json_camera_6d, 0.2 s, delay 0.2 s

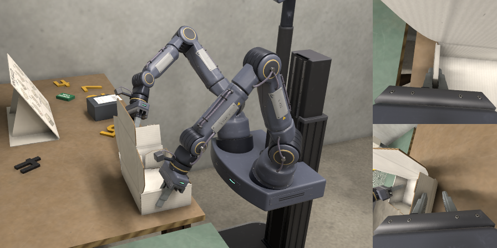R -205 39 1599, -17 93 -33, -58 17 79, 39. L -86 243 1357, -48 85 20, -37 -41 84, 9. Base. Camera 844, 2 -90 -43
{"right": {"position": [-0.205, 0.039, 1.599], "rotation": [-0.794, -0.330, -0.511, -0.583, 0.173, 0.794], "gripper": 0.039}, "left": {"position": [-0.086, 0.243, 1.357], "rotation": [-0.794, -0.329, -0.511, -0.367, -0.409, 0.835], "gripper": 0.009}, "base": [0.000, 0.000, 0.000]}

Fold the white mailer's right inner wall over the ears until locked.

{"right": {"position": [-0.198, 0.050, 1.583], "rotation": [-0.792, -0.332, -0.513, -0.596, 0.235, 0.768], "gripper": 0.075}, "left": {"position": [-0.086, 0.242, 1.357], "rotation": [-0.794, -0.327, -0.513, -0.370, -0.409, 0.834], "gripper": 0.000}, "base": [0.000, 0.000, 0.000]}
